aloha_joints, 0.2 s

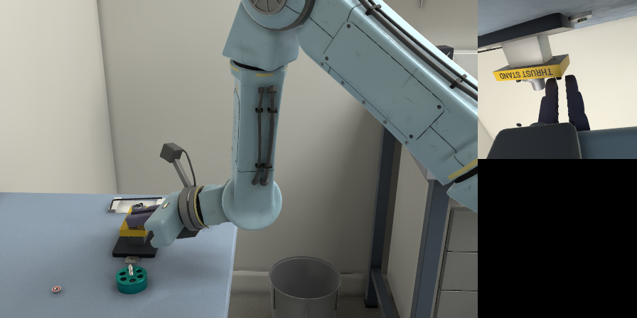R joints 32 49 -6 124 132 81 -17, 569 -286 66, 93 -22 -28, 22 97 -1, 10. Torso joints 535. Base. Camera 360 487 502, 6 -92 -40, -100 -6 -1
[0.559, 0.849, -0.098, 2.167, 2.308, 1.414, -0.294, 0.14, 0.535, 0.000, 0.000, 0.000]

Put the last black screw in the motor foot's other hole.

[0.576, 0.801, -0.103, 2.153, 2.250, 1.303, -0.213, 0.14, 0.535, 0.000, 0.000, 0.000]
